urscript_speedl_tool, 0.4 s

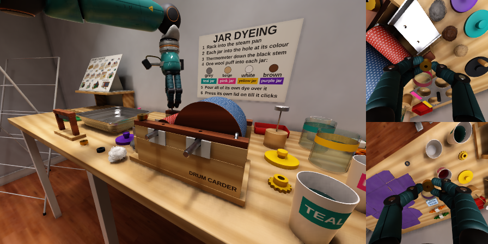R 354 -6 110, 0 100 3, -58 -2 81, 14, tips 0 -16 145, 12 17 146, -12 14 146. L -36 67 431, 3 100 -3, -32 4 95, 12, tips 0 15 145, 12 -15 145, -12 -14 146. Base. Head 30 17. Camera 1083, 0 30 96, 100 0 0

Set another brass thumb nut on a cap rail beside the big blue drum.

speedl(in_tool([0.000, 0.000, 0.000, 0.00, 0.00, 0.00]), a=5) # right
rq_move(255) # right
set_thumb([0.000, 0.000, 0.000]) # right
set_index([0.000, 0.000, 0.000]) # right
set_middle([0.000, 0.000, 0.000]) # right
speedl(in_tool([-0.006, -0.002, 0.000, 0.00, 0.06, 1.77]), a=5) # left
rq_move(255) # left
set_thumb([0.000, 0.000, 0.000]) # left
set_index([0.000, 0.000, 0.000]) # left
set_middle([0.000, 0.000, 0.000]) # left
set_base([0.000, 0.000, 0.000])
set_head([0.00, 0.00])
